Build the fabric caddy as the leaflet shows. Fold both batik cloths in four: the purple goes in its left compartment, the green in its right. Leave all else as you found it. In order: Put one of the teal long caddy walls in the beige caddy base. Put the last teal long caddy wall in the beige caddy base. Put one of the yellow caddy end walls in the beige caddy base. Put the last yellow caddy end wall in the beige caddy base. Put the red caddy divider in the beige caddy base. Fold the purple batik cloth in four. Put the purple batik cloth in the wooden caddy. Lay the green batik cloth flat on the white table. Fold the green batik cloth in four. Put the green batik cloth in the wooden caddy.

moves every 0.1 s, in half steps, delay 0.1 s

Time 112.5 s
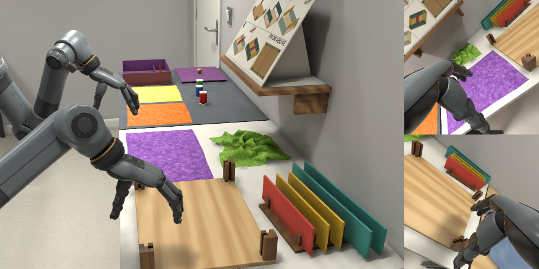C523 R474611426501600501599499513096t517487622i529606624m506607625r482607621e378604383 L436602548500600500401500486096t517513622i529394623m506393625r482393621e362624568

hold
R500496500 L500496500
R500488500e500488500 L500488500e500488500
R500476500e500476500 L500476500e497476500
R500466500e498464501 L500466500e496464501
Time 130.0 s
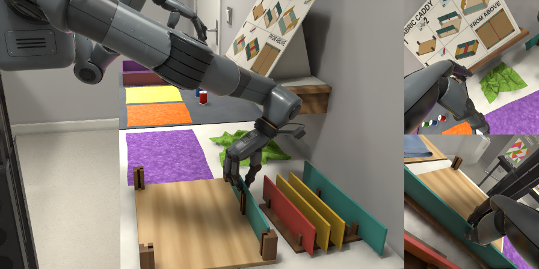C523 R528627482498600498405498469004t517537624i525558625m506556625r487553621e492541443 L487556575500600500404500472096t517513622i529394623m506393625r482393621e411578584

Rt500494500i501506500m500506500r499507500
Rt500493500i501506500m500506500r499508500
Rt500495500i500504500m500505500r499508500
R500484500i500501500
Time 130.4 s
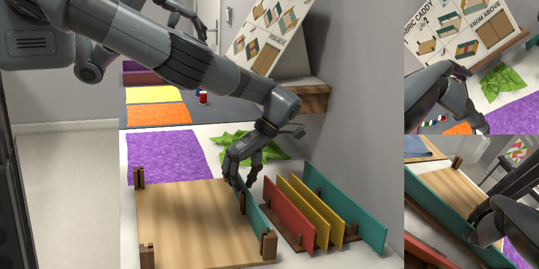C523 R528627482498600498405498469015t517531624i525564625m506562625r486560621e492541443 L487556575500600500404500472096t517513622i529394623m506393625r482393621e411578584

R500462500i500499500
R504444499500508500500e508470475
R510436497500518500500e508468475
R524448491500536500500e505476481
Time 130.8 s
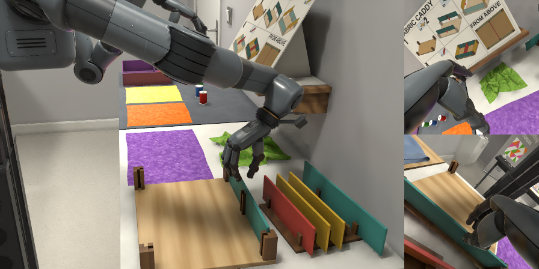C523 R528618482498600498404498473017t517530624i525564625m506563625r486564621e493538440 L487556575500600500404500472096t517513622i529394623m506393625r482393621e411578584

R537472488501554502500e502488490
R546492486501566502500
R548498487500570500500
R546498486500572500500
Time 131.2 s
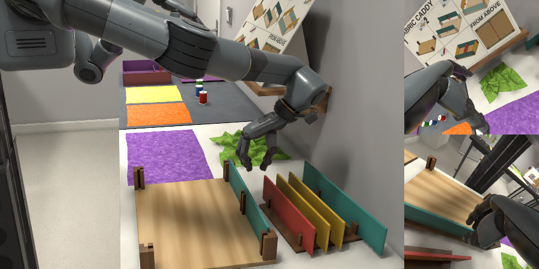C523 R536612480497600500401497513017t517530624i525564625m506563625r486564621e494534437 L487556575500600500404500472096t517513622i529394623m506393625r482393621e412578584

R544498485500572500500
R544498485500572500500
R546498486500570500500e495496481
R546498486502570499500e496494473
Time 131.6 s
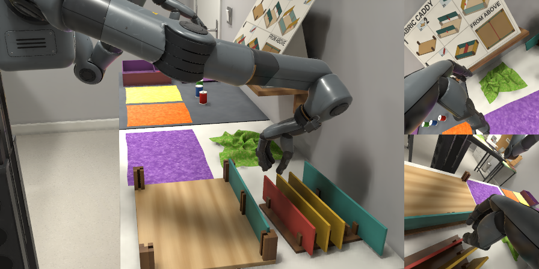C523 R546612477496600501422497562017t517530624i525564625m506563625r486564621e493535435 L487556575500600500404500472096t517513622i529394623m506393625r482393621e412578584

R547500485502572499500e491496466
R544502485502570499500
R544502485502570499500
R546504486500570497500
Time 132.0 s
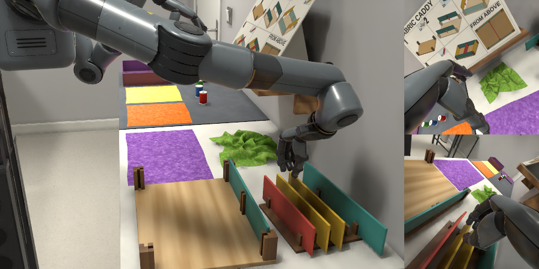C523 R556612474497600504464496593017t517530624i525564625m506563625r486564621e491534429 L487556575500600500404500472096t517513622i529394623m506393625r482393621e411578584

R544506488499570498500
R544506488500572497500e485494458
R544508488500572497500e481492461
R544510488500570497500e486490470
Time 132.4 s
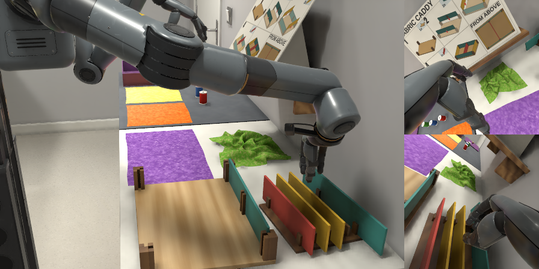C523 R566613470500600504517496598017t517530624i525564625m506563625r486564621e487534421 L487556575500600500404500472096t517513622i529394623m506393625r482393621e411578584

R544510488500570497500e491486476
R542510489500568497500e497482484
R538510490500564497500
R537510488499562498500
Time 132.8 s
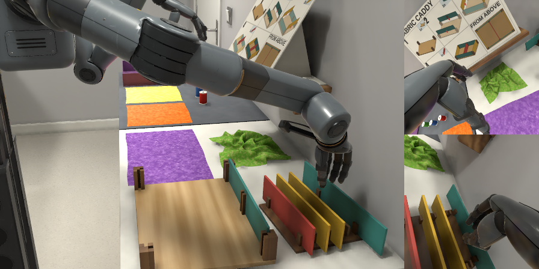C523 R576615467502600505563495577017t517530624i525564625m506563625r486564621e486532416 L487556575500600500404500472096t517513622i529394623m506393625r482393621e412578584

R537508491499558498500e498510504
R535506495499554496500e488544507
R530508496499548496500e486550511
R526506494499540496500
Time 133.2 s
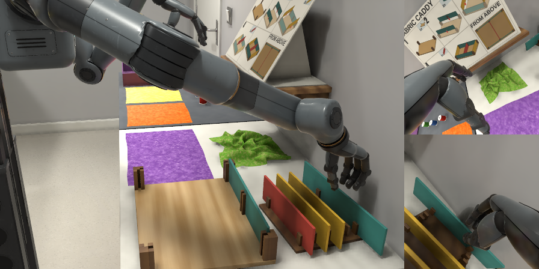C523 R584616465504600504589495545017t517530624i525564625m506563625r486564621e486533417 L487556575500600500404500472096t517513622i529394623m506393625r482393621e411578584

R515504496499524496500
R504502499499510498500
hold
hold
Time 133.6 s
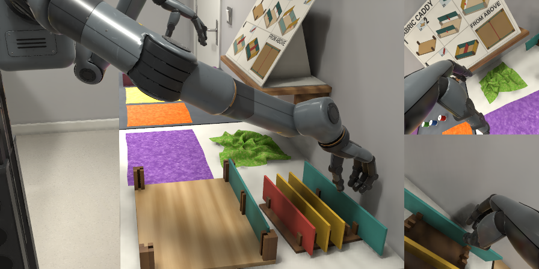C523 R587617464505600503595494530017t517530624i525564625m506563625r486564621e484539419 L487556575500600500404500472096t517513622i529394623m506393625r482393621e412578584

R504514502499496498500
R510528502
R510532502500496500500
R505530503
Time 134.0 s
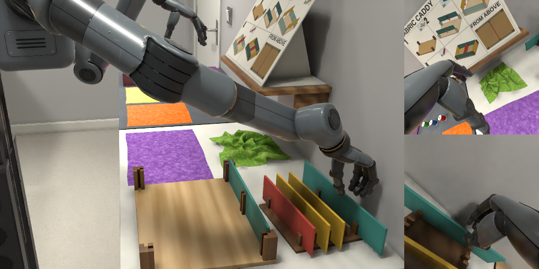C523 R588621464506600503595494532017t517530624i525564625m506563625r486564621e485540422 L487556574500600500404500472096t517513622i529394623m506393625r482393621e412578584

R501528502
R499526498
R499516498
hold
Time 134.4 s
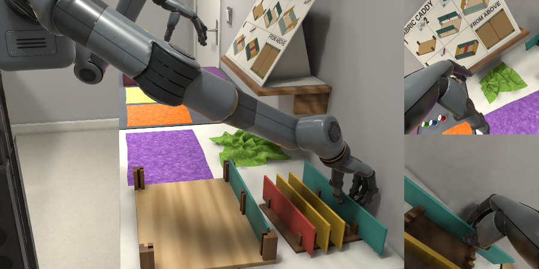C523 R588626465506600503594494533017t517530624i525564625m506563625r486564621e486543426 L487556575500600500404500472096t517513622i529394623m506393625r482393621e412578584

hold
hold
Rt499506500i500495500m500495500r500495500
hold
Ri499495500m500495500
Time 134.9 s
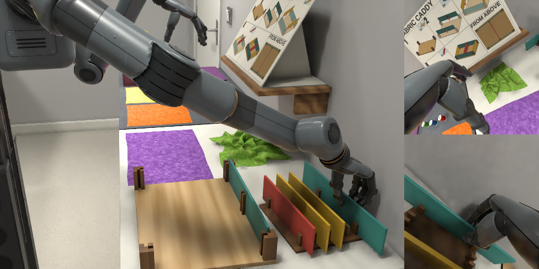C523 R588627464506600503594494533012t517532624i525561625m506561625r486562621e486543427 L487556575500600500404500472096t517513622i529394623m506393625r482393621e412578584

Rt500505500i499494500m500495500r500495500
Rt500505500m500495500r500495500
Rt500505500i500499500m500495500r500495500
R500490500t501506498i500496498m500498499r501494500
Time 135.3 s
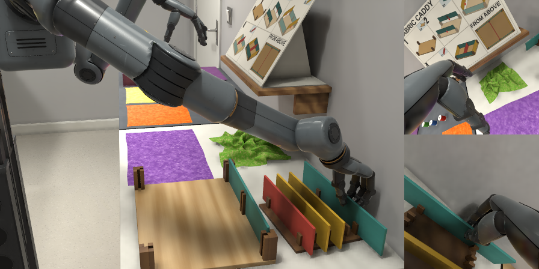C523 R588626465506600503594493533003t516537624i524557625m506556625r487556621e486543427 L487556575500600500404500472096t517513622i529394623m506393625r482393621e412578584

R500472500t503518493i499489496m500496497
R500456500t504528486i499483493m500492495r500496498
R499446498t504531485i499483493r500494497
R493440498t504531485i499482492m500491496
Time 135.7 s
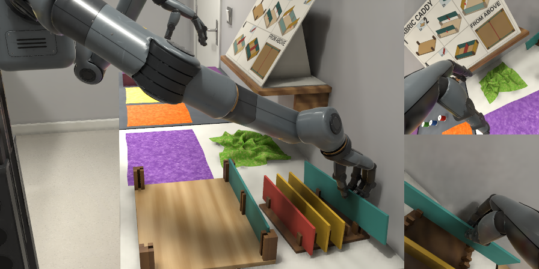C523 R588620465506600502594494533000t516538623i524555625m506555624r487554621e486541424 L487556575500600500404500472096t517513622i529394623m506393625r482393621e412578584

R486432498r500496498
R482438497r500496498
R485448497e492466468
R489468499
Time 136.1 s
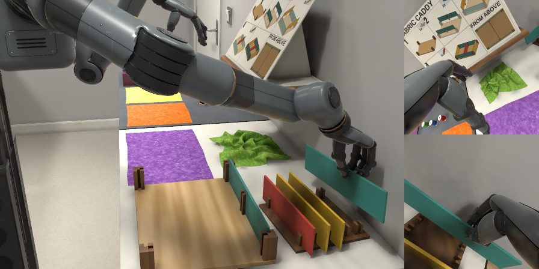C523 R586607464506600502594493533000t516539623i524556625m506554624r487553621e484535415 L487556575500600500404500472096t517513622i529394623m506393625r482393621e412578584

hold
hold
hold
R500498500
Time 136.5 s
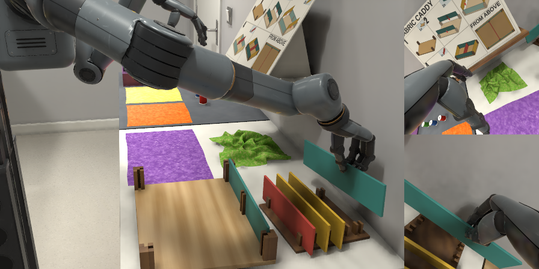C523 R585604464506600503594494533000t516539623i524556625m506554624r487553621e483532413 L487556575500600500404500472096t517513622i529394623m506393625r482393621e411578584

B496500500
B483500500
B468500500
B457500499
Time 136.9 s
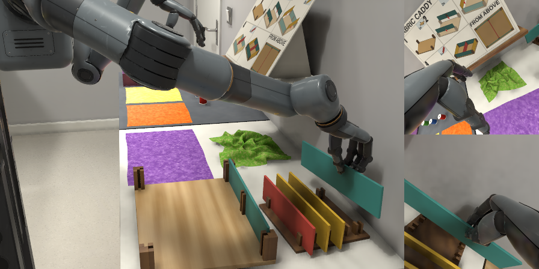C523 R582605464505600502594494533000t516539623i524556625m506554624r487553621e481532412 L485557574499600500404500472096t517513622i529394623m506393625r482393621e409578583

B455500498
B462500498
B478500499
hold
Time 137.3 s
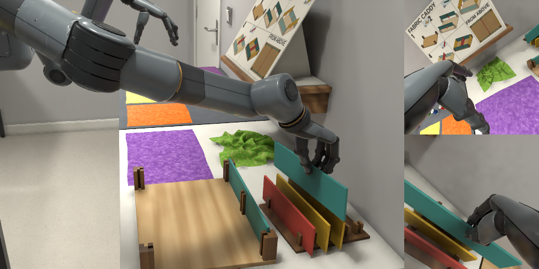C523 R562602457507600503594493533000t516539623i524556625m506554624r487553621e464532407 L464555568501600501404501472096t517513622i529394623m506393625r482393621e392578579

hold
hold
hold
hold
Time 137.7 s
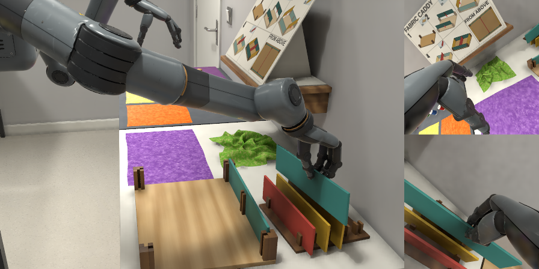C523 R565605458505600502594494533000t516539623i524556625m506554624r487553621e462532407 L468557569500600500404500472096t517513622i529394623m506393625r482393621e390578578

hold
hold
hold
hold
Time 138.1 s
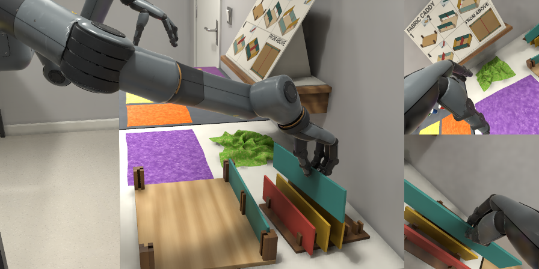C523 R563604458506600503594493533000t516539623i524556625m506554624r487553621e462532407 L466556569500600500404501472096t517513622i529394623m506393625r482393621e390578578

hold
R473494499
R449496497503502500500
R427500495
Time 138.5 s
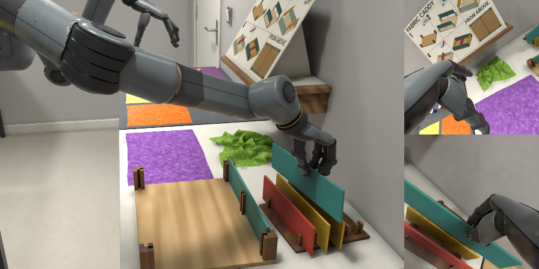C523 R560604458506600503594493533000t516539623i524556625m506554624r487553621e461532406 L466556569500600500404500472096t517513622i529394623m506393625r482393621e390578578

R414500495504502502500
R401498495506502501500
R398498495506502501500
R395498494504502502500
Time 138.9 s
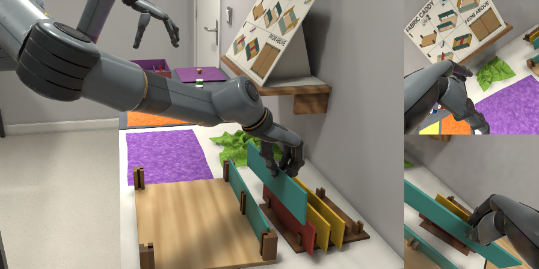C523 R542604457506600505595493531000t516539623i524556625m506554624r487553621e450530394 L466556569500600500404500472096t517513622i529394623m506393625r482393621e390578578

R397498496504502502500
R397498496504502502500e447468460
R399500496505502503500e448466465
R398500495505502503500e449464469
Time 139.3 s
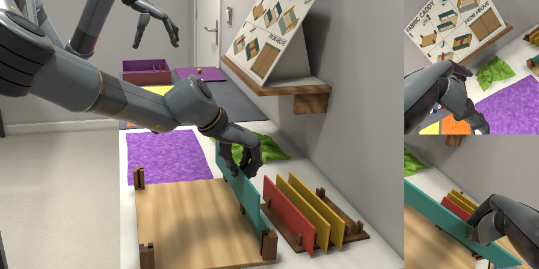C523 R520604456506600508595492529000t516539623i524556625m506554624r487553621e438525384 L466556569500600500404500472096t517513622i529394623m506393625r482393621e390578578

R398500495506502501500e450464473
R398498495506502501500
R399498496504502502500
R399500496504502502500
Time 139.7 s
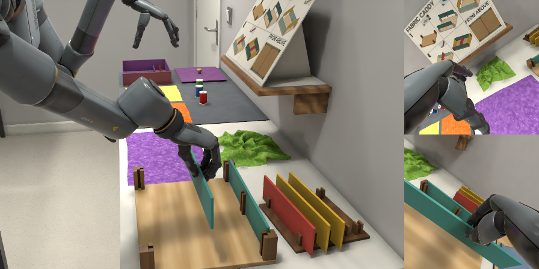C523 R498604455505599511596492527000t516539623i524556625m506554624r487553621e427518378 L466556569500600500404500472096t517513622i529394623m506393625r482393621e390578578

R401504495504502502500
R404508495504502502500
R412512496504502502500
R431514497e480490498
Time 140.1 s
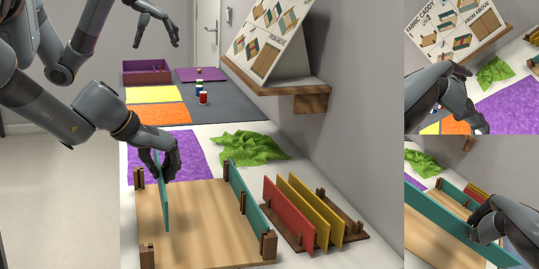C523 R476605455505599514596492526000t516539623i524556625m506554624r487553621e419510375 L466556569500600500404500472096t517513622i529394623m506393625r482393621e390578578

R455512498e492494499
R476506499501500502500
hold
R500500500
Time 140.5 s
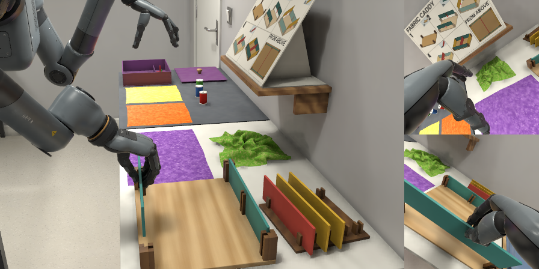C523 R468607454505599515596492525000t516539623i524556625m506554624r487553621e416508375 L466556569500600500404500472096t517513622i529394623m506393625r482393621e390578578

hold
hold
R502506499
R502512499500498500500
R502514499503498500500
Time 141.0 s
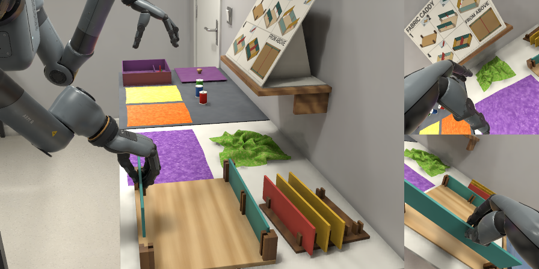C523 R468608454504599515596492525000t516539623i524556625m506554624r487553621e416509375 L466556569500600500404500472096t517513622i529394623m506393625r482393621e390578578

R500512500503498500500
R499508498
Rt505530486m500493497
hold
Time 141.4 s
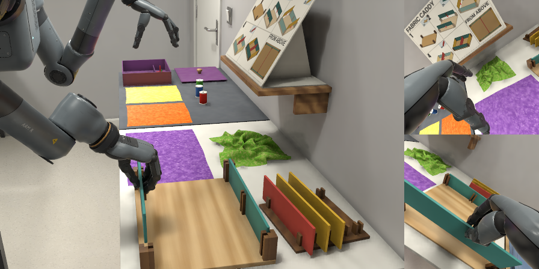C523 R468611454504599516596492526000t516539623i524556625m506554624r487553621e414511374 L466556569500600500404500472096t517513622i529394623m506393625r482393621e390578578

hold
R500504500
R500508500
R500508500
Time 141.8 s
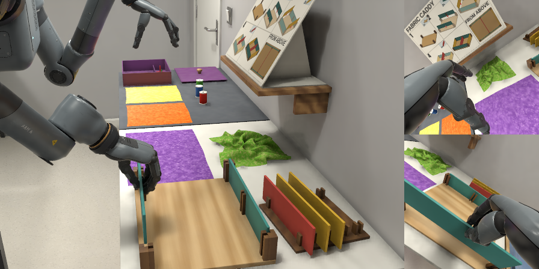C523 R468611454504599516596492526000t517539623i524556625m506555624r487553621e414512374 L466556569500600500404500472096t517513622i529394623m506393625r482393621e390578578

R500508500
R500506497
R500506497499500498500
R500508500
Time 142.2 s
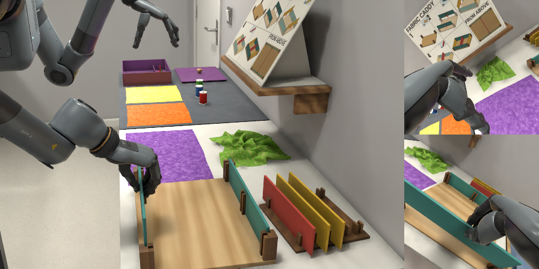C523 R468613453504599516596492526000t517539623i524556625m506555624r487553621e413514374 L466556569500600500404500472096t517513622i529394623m506393625r482393621e390578578

R500512503497500500500
hold
R500502503
hold
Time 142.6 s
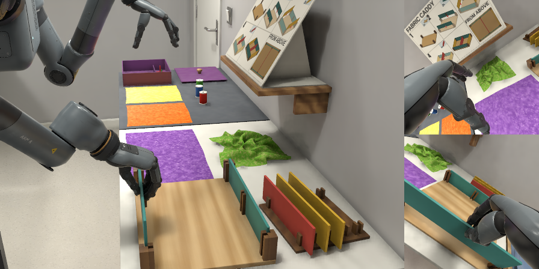C523 R468615454505599514596492527000t517539623i524556625m506555624r487553621e412517374 L466556569500600500404500472096t517513622i529394623m506393625r482393621e390578578

hold
R499518498
R499538498
R498548501
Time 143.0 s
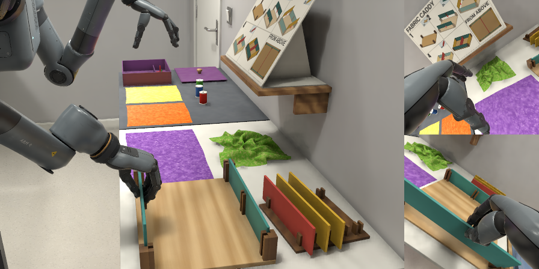C523 R468618454504599514596492527000t517539623i524556625m506555624r487553621e412519374 L466556569500600500404500472096t517513622i529394623m506393625r482393621e390578578

R498544501499498498500
R498534501
R498524501500500500500
R500512500
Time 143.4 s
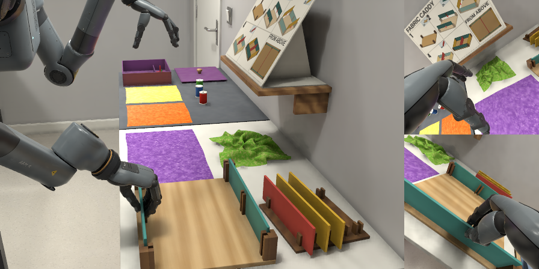C523 R468626454505599513596492527000t517539623i524556625m506555624r487553621e408529376 L466556569500600500404500472096t517513622i529394623m506393625r482393621e390578578

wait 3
Rt502516494i499490496m500496498r500498499
R500500500t500501500i500499500m500499500r500499500
Rt500499500i500501500m500501500r500501500
Rt500499500i500502500m500502500r500502500e507496499
